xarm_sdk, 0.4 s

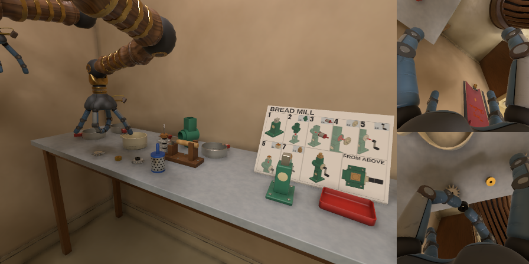R 538 302 118, 0 -1 -100, -81 -59 1, 17, tips 0 -18 162, 122 0 174, 0 18 162, -127 0 172. L 279 678 388, 0 0 -100, 0 -100 0, 195, tips 0 110 179, 110 0 179, 0 -110 179, -110 0 179. Camera 77 -555 365, 79 55 -26, 58 -82 3
right.set_servo_cartesian([538.2, 302.3, 118.5, 179.5, -0.4, -54.0])
right.set_gripper_position(72)
right.move_thumb(0.0, -18.0, 162.3)
right.move_index(122.2, 0.0, 174.2)
right.move_middle(0.4, 18.2, 161.9)
right.move_ring(-127.4, -0.1, 172.0)
left.set_servo_cartesian([278.8, 678.2, 388.4, -180.0, 0.1, 0.0])
left.set_gripper_position(850)
left.move_thumb(0.0, 109.7, 178.9)
left.move_index(109.7, 0.0, 178.9)
left.move_middle(0.0, -109.8, 178.8)
left.move_ring(-109.8, 0.0, 178.8)

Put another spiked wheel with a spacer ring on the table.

right.set_servo_cartesian([523.6, 343.7, 61.6, 180.0, -0.1, -53.9])
right.set_gripper_position(9)
right.move_thumb(0.0, -15.5, 160.9)
right.move_index(122.1, 0.0, 174.3)
right.move_middle(0.3, 14.7, 159.8)
right.move_ring(-132.3, -0.1, 168.4)
left.set_servo_cartesian([279.0, 678.0, 388.5, -180.0, 0.1, 0.0])
